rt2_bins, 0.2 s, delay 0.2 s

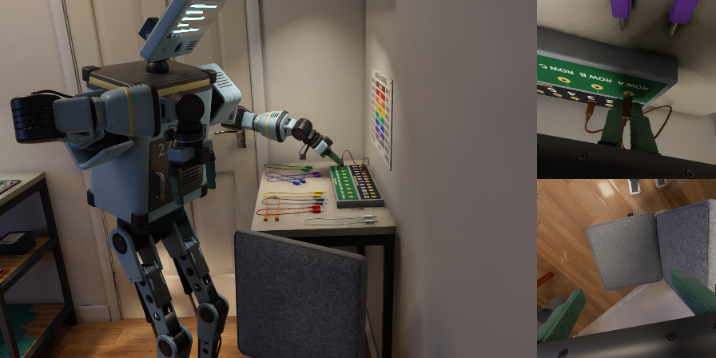R 377 -264 247, 0 0 -100, 1 100 0, 110. L 346 665 56, 63 35 -69, -48 88 0, 11. Base. Camera 1125 -1091 637, -51 80 -32, 85 52 -6

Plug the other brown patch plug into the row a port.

0 128 128 128 128 128 128 0 129 128 124 128 129 128 255 128 128 128
